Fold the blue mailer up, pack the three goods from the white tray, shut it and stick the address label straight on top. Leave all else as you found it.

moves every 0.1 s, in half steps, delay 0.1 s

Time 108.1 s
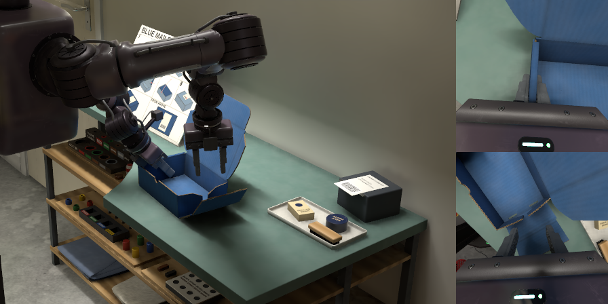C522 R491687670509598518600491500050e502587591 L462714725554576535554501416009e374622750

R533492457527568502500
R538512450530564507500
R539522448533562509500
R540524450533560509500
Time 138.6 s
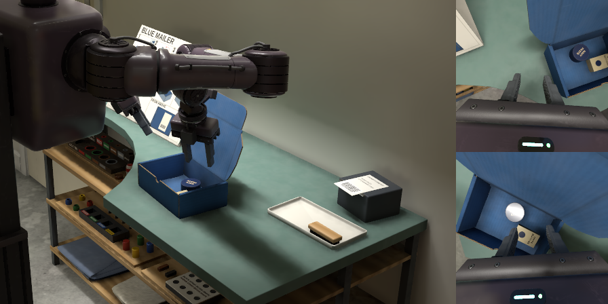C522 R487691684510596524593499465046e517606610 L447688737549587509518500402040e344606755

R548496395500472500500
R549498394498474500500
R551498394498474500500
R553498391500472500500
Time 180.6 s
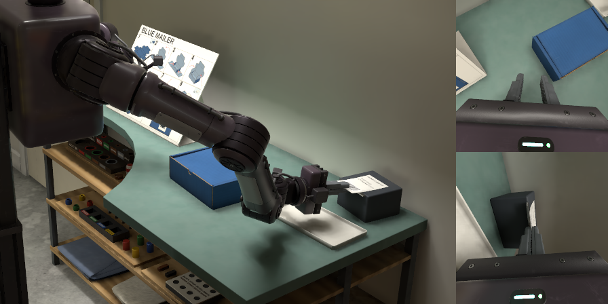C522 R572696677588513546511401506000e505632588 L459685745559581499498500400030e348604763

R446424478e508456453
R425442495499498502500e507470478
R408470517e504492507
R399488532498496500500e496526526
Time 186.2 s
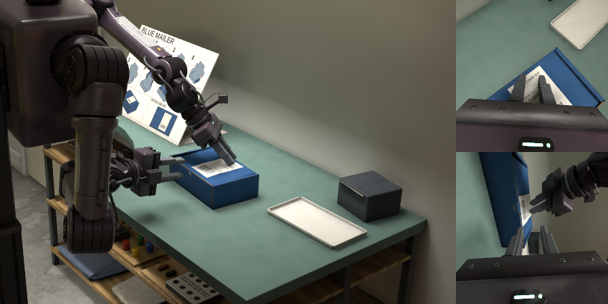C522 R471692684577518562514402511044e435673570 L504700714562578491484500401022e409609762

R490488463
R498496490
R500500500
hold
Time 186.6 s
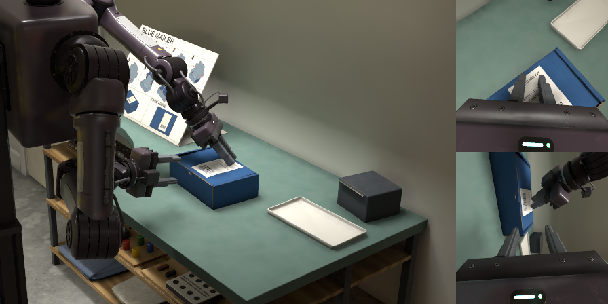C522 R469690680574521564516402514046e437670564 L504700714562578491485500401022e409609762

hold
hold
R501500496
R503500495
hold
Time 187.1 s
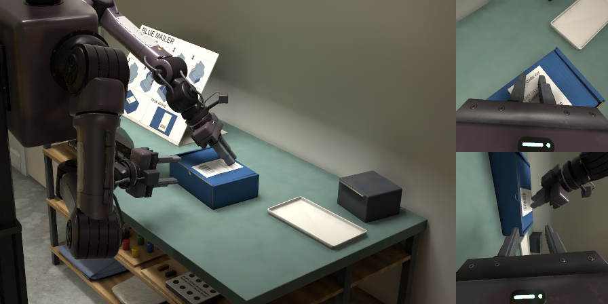C522 R469690679574521564516402514046e437670564 L504700714562578491485500401022e409609762

hold
L498500499
L493490496
L480482486
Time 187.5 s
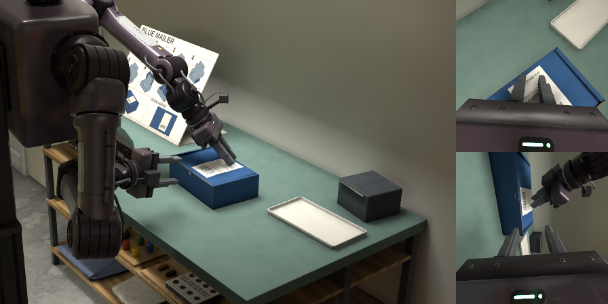C522 R470690679574521564516402514046e437670564 L504699714561579490484500401022e409608762

L466482477e489488505
L462496476
L468512479
L482522486
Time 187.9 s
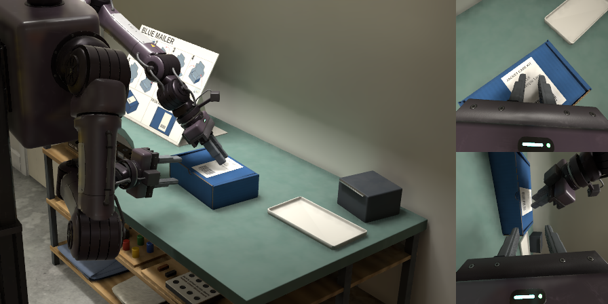C522 R469690679574521564516402514046e437671564 L497698709561579490484500401022e406608764

L495524495
L500514498
L495510497
L495500497
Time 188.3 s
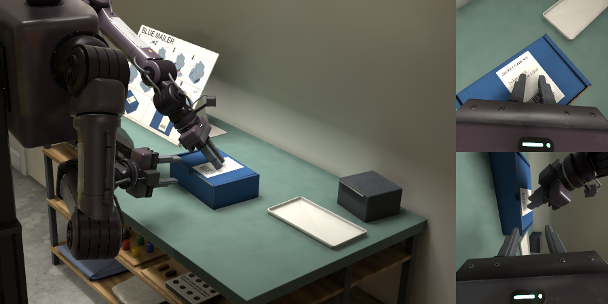C522 R469690679574521564516402514046e437671564 L497700709562578491485501401022e406609763

L491488496
L478482487
L468482477e491490504
L466498475e495496503
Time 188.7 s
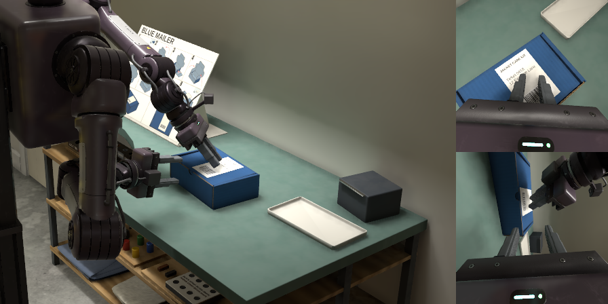C522 R470690679574521564516402514046e437671564 L492698706561579490484500401022e404608764

L470512478e496508501
L480524486e500516498
L493524496e505514495
L498516499
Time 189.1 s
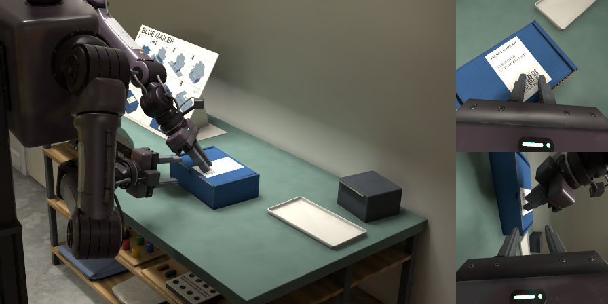C522 R470690679574521564516402514046e437670564 L488700704562578491485500401022e404609764

hold
hold
L491484504499500504538
L483456514499498504500
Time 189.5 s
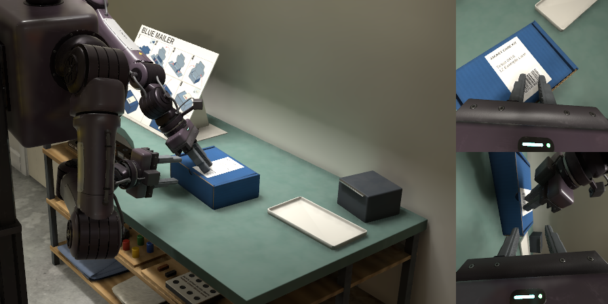C522 R470690679574521564516402514046e437670564 L487700704561579491484500401022e403609765

L473440533
L456448551500496502500e427464515
L452454560501494504500e421468514
Re502500501 L453456562501494504500e414476508
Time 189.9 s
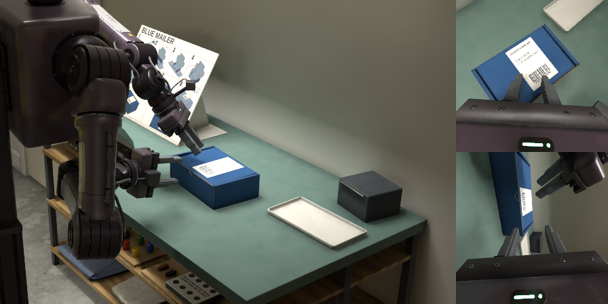C522 R469690679574521564516402514046e437669564 L480688715560580493488500401048e388602768

L453458564500494502500e409484505
L456462559499494502500e413488497
L473474535e448490496
Le485502499
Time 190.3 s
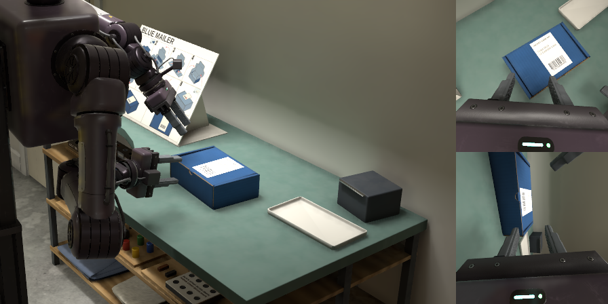C522 R469690679574521564516402514046e437670564 L471681727559580494491499400060e370599769

L501500498502500501500
hold
hold
hold
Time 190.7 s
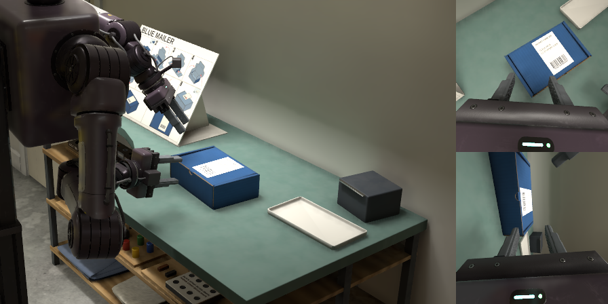C522 R470690679574521564516402514046e437670564 L472681727559581495491500400060e371599769

hold
hold
L500498498
hold
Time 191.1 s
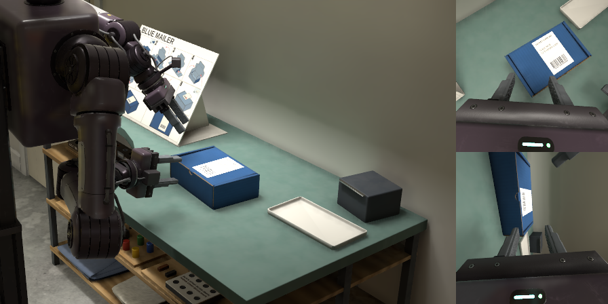C522 R470690679574521564516402514046e437670564 L472681727559581495491500400060e371599769

L499498496
hold
hold
L500498498
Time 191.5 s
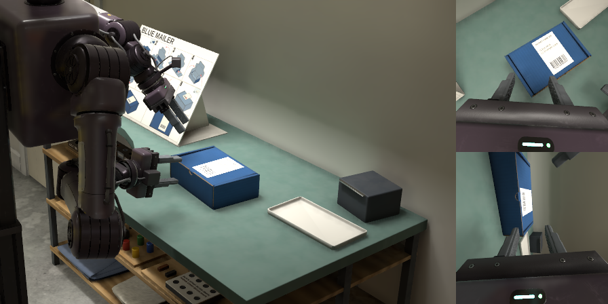C522 R470690679574521564516402514046e437670564 L472681727559581495491500400060e371599769

hold
hold
hold
hold
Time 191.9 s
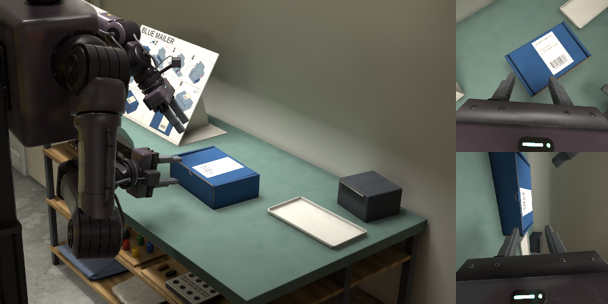C522 R470690679574521564516402514046e437670564 L472681727559581495491500400060e371599769

done
